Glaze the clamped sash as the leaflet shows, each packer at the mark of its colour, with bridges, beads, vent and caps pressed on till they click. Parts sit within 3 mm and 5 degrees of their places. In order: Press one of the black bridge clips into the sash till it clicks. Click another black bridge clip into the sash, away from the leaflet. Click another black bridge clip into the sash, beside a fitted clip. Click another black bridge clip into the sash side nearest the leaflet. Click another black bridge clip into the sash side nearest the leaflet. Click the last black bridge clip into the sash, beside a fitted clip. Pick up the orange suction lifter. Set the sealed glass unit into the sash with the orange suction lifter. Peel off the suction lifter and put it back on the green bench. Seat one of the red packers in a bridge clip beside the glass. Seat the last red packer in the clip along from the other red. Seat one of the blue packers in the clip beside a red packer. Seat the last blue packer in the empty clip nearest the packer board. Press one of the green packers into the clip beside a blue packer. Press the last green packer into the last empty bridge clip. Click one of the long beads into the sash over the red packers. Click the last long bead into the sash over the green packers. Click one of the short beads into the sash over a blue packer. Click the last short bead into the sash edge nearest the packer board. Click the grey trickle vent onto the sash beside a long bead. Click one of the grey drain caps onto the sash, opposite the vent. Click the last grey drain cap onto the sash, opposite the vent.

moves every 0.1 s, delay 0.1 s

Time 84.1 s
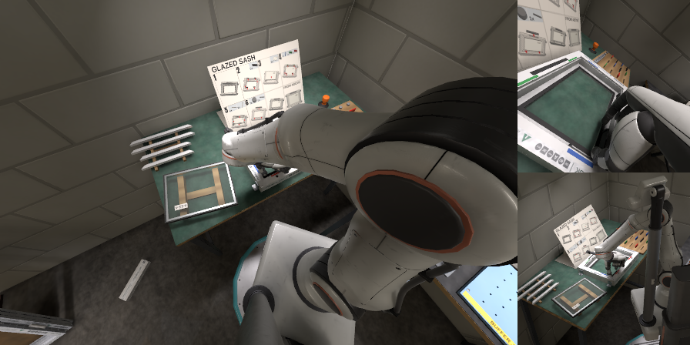C562 R516666348502600501585498553039t517524676i521606678m509564589r485561579l469560572e533530265

R524500515499491502500t505501501m500499503r500499502l500499502
R511499501t501502500m500499508l500500504
R505499493m500497511r500497508l501498504
R506500490m500498510r500498505l501497508
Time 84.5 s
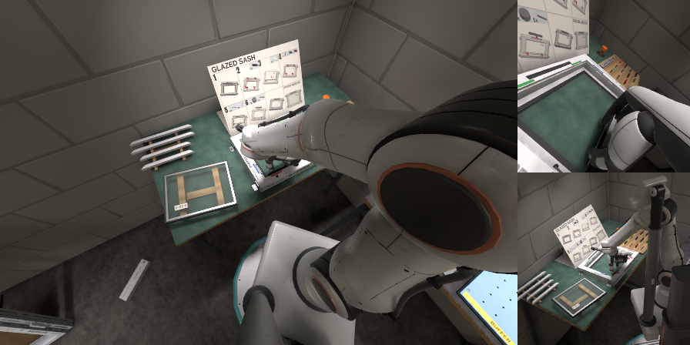C562 R522667351499600499580501560036t522526676i521606678m509562596r485559583l468559576e537529263

R506500490m500500508r501496506l501498505
R505500492m500501505r501498505l500500502
R504502494l501500502
R503504496
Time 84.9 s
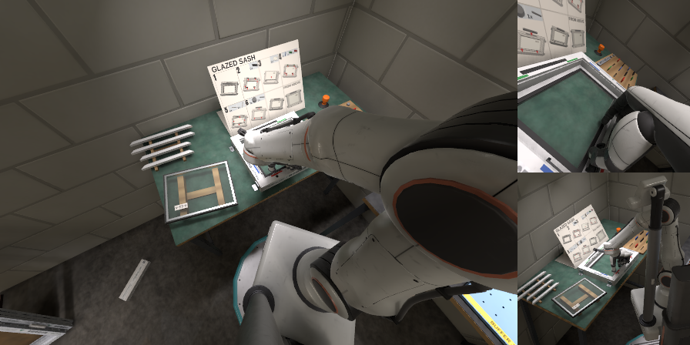C562 R524667348499600500580500560035t524527676i521606678m509562605r487556590l469557581e538528261

Rt497500501r499501502
R502502498500500499500t495499501l500500502
Rr500501502l500499502
Rt494499500
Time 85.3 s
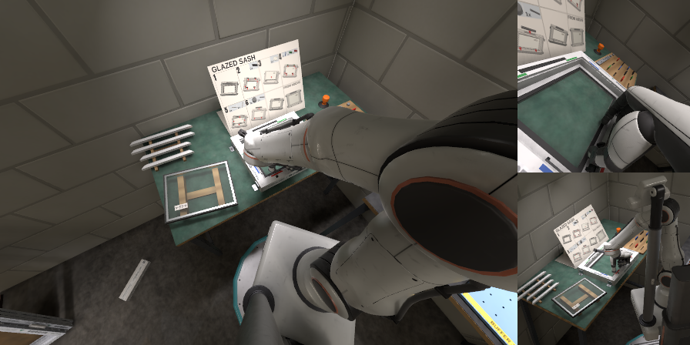C562 R524667348500600501581500559035t524527677i521606678m509562605r486557593l469556584e538529261

Rt494499500
R503502496t493499500
R503503495
Rt492499499
R503503496t491498499
Rt490498499
Rt489497499
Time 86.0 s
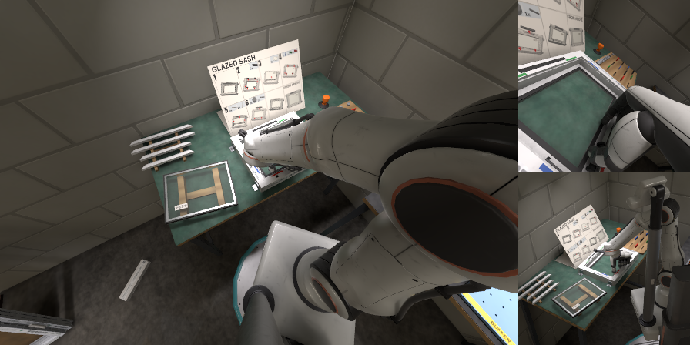C562 R524668347499600501581500559034t525528677i521606678m509562605r486557593l469555584e538529261

R502502497
R498497504t488497499
R494491509
R487481503500502500500
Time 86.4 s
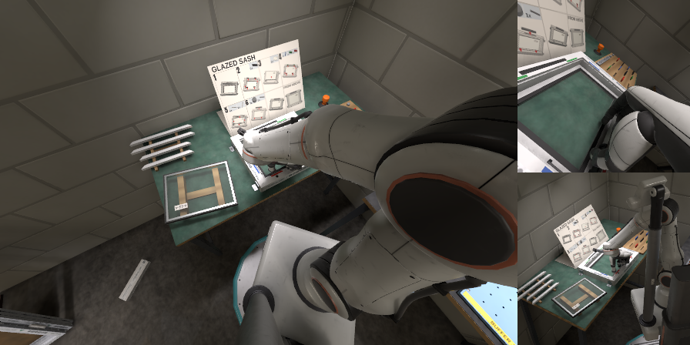C562 R522666350500600500581500559036t515526676i521606678m509562605r486557593l469555584e537529262

R482474494500506500500t499499501
R479478489500507500500t506501501
R481488488500507500500t508502501
R489496493m500500501
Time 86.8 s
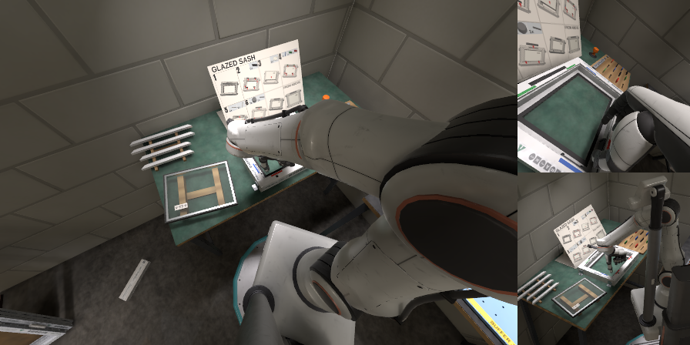C562 R514657346501600501586499550036t518526677i521606678m509562605r486557593l469555584e537528260

R496499498499501501500t503501500
hold
hold
R510503505500497500500
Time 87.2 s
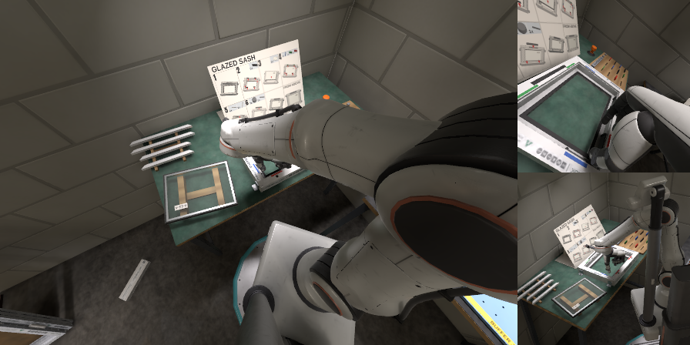C562 R513657346500600501587500550035t521527677i521606678m509562605r486557593l469555584e536529260

R519508510500494500500
R522513511500492500500
R520515511501492500500
R513516506
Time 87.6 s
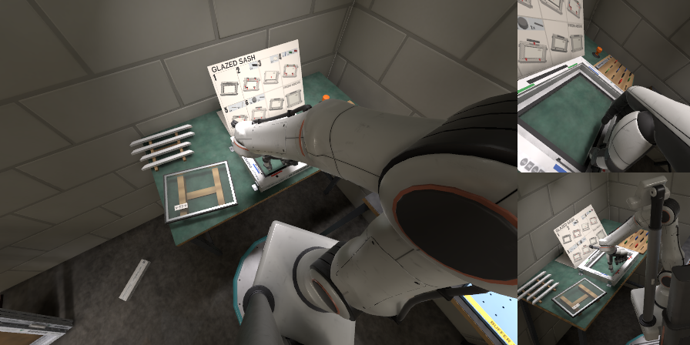C562 R521663351500600500581500559035t521527677i521606678m509562605r486557593l469555584e537529261

R506515500501499500500
R502509498
R501502499
hold
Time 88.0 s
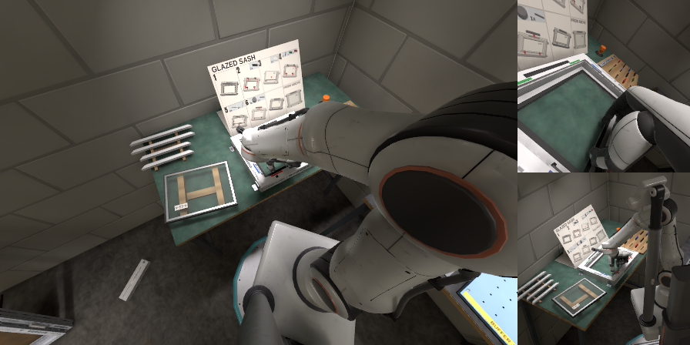C562 R522667351500600500580500559035t521527677i521606678m509562605r486557593l469555584e536529264

hold
R502499498
R503500496
R504500494
R503499495
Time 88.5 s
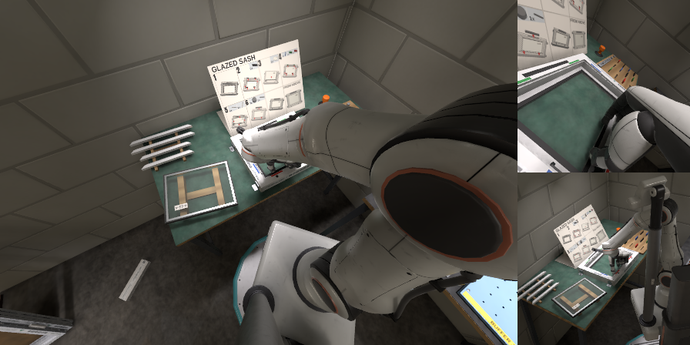C562 R523667350500600501580500559035t521527677i521606678m509562605r486557593l469555584e537529262

R502499497
hold
hold
hold
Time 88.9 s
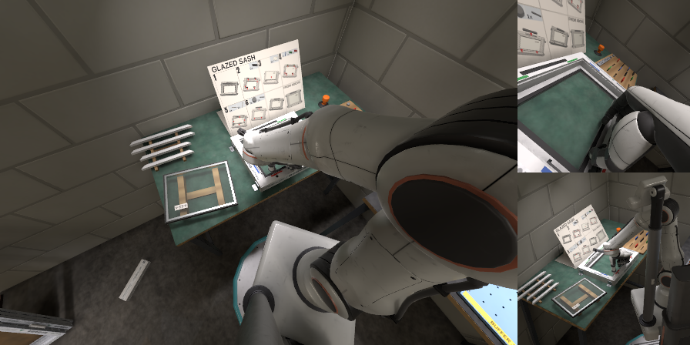C562 R523667349500600501580500559035t521527677i521606678m509562605r486557593l469555584e537529262

R501499499
R502499498
hold
hold
R501500499
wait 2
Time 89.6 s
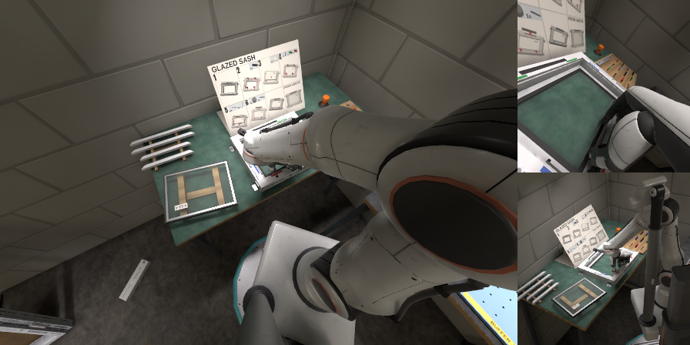C562 R524667348500600501581500559035t522527677i521606678m509562605r486557593l469555584e537529262

hold
hold
hold
Rt498500500
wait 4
R500500502
R498500504t498500500
R498499504
R500498501t501500500
hold
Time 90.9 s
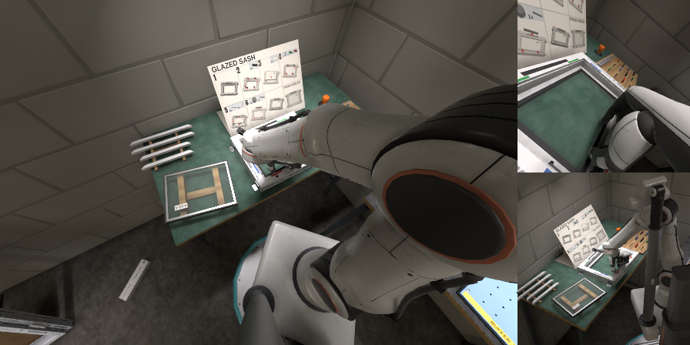C562 R523667350500600500580500559035t520527677i521606678m509562605r486557593l469555584e537529263

R502498497
R503499495
R504500493
R504502494
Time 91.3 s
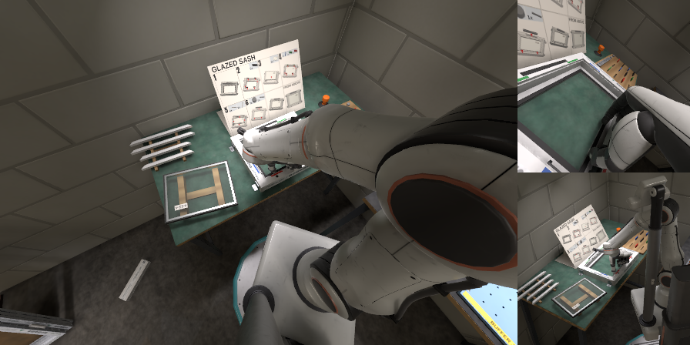C562 R523667348500600501581500559035t522527677i521606678m509562605r486557593l469555584e538529261

R503504496
Rt497499500
Rt496499500
Rt495499500
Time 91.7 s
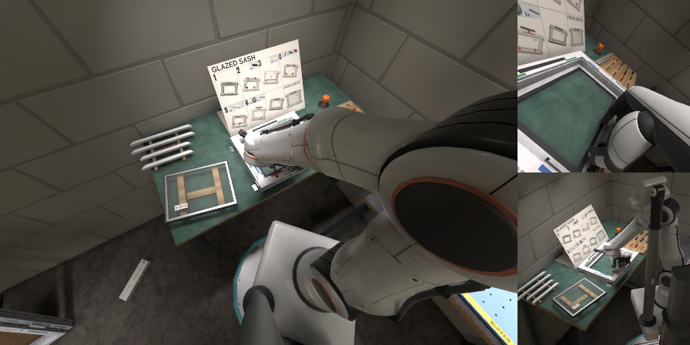C562 R524668348500600501581500559035t525527677i521606678m509562605r486557593l469555584e538529261

Rt494499500
R502501497
R503502496t493499500
R503503496
R503503496t492498500
R503503496
Rt491498499
Rt490498499
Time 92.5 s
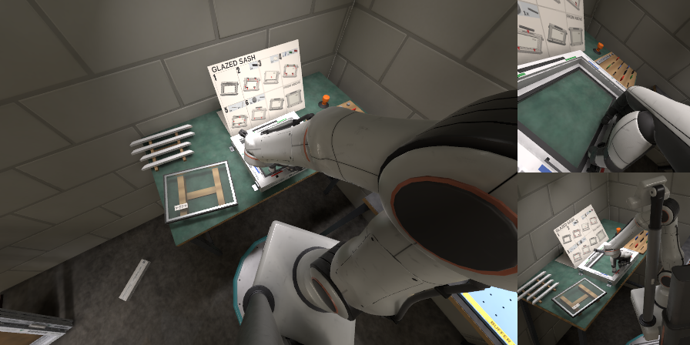C562 R524668347499600501581500558035t524527677i521606678m509562605r486557593l469555584e538529261

R502501497
R499494503t489498500
R496485510
R502469512t491498500
R514460512t498499500i500501500
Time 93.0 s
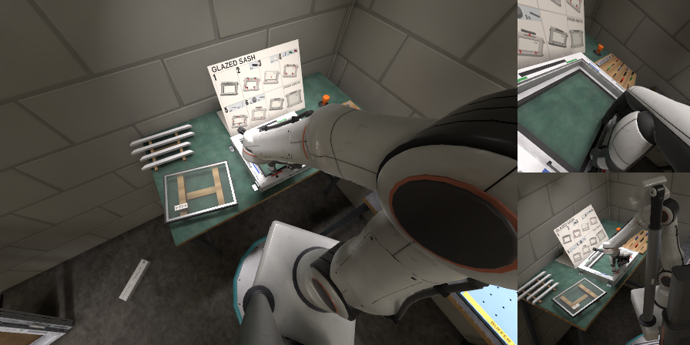C562 R523663350500600500581500559037t515525677i521606678m509562605r486557593l469555584e539528259

R532470517500501500500t506501500
R546486525500502499500t508501500
R552496530500502499500
R555498532501502499500
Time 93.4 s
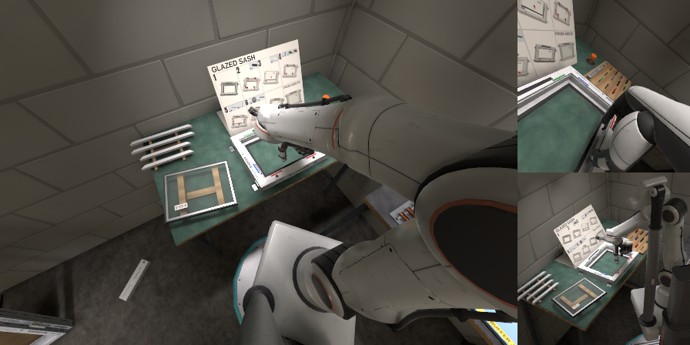C562 R538653360500600500582500558037t520526677i522607678m509562606r486557593l469555584e543528258

R555499531502503499500
R555499530502503498500i500501500
R555499530
R556499531502502498500
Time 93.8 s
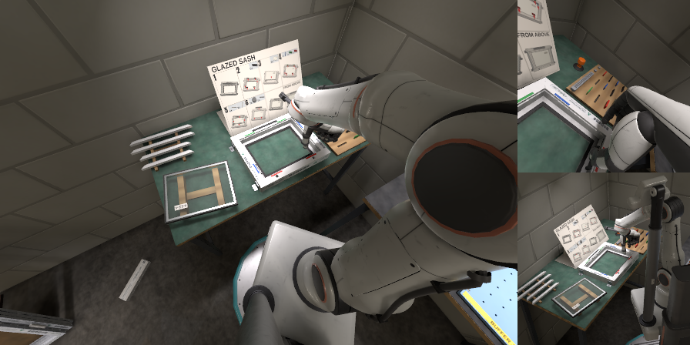C562 R562653373500600500583500555037t521526677i522607678m509562606r486557593l469555584e545529267

R554499530502503498500
R555499531502503498500
R555500531502503498500
R554500530502503498500
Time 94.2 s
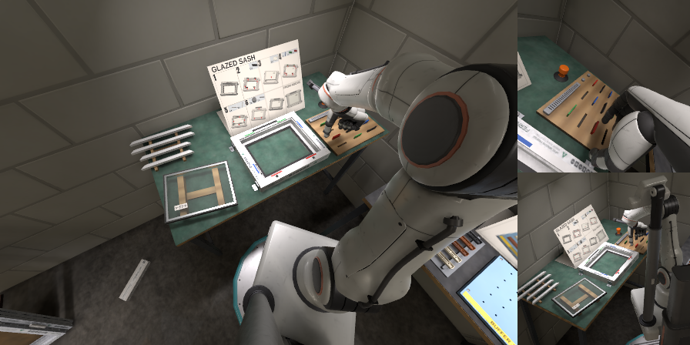C562 R586653387500600500585500553037t521526677i522607678m509562606r486557593l469555584e550533279

R551504528502503497500
R544509525
R529517516
R515521508
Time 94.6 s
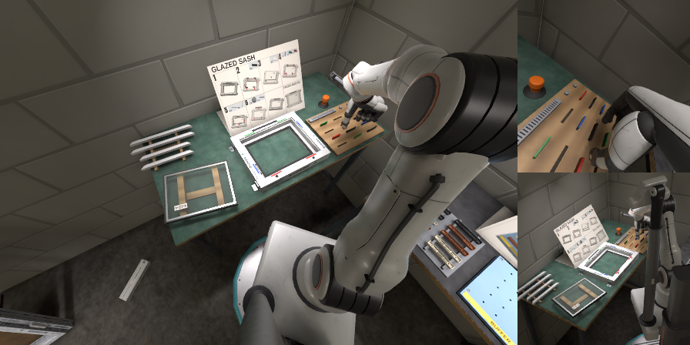C562 R606656398501600501587499550037t521526677i522608678m509562606r486557593l469555584e557539291

R505514502
R501504500501501499500
hold
hold
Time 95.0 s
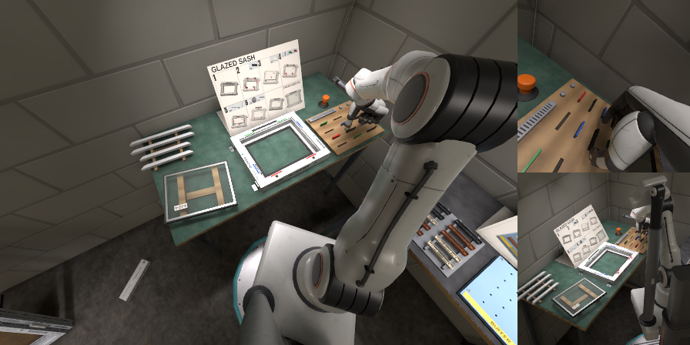C562 R608661400502600501587498549037t521526677i522608678m509562606r486557593l469555584e558541293

R500500500
hold
R500505499i500499500
R500514499
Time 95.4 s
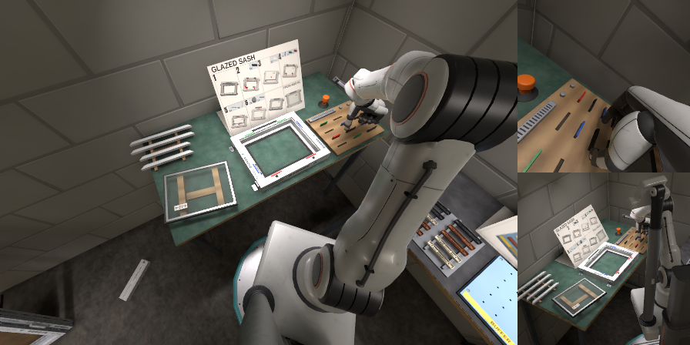C562 R608661400502600501587497549037t521526677i522608678m509562606r486557593l469555584e558541294

R500518499
R500514499
R500506499501499500500
hold
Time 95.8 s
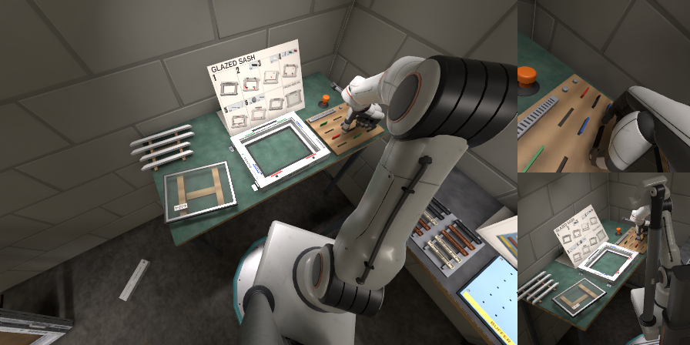C562 R608668400502600501587498549037t521526676i522607678m509562606r486557593l469555584e559543296

R500501498t501506500i500494500
Rt500511500i500489500
Rt500505499i500496499m500500499
Rt500508499i500493499m500500496r499501497l501501497
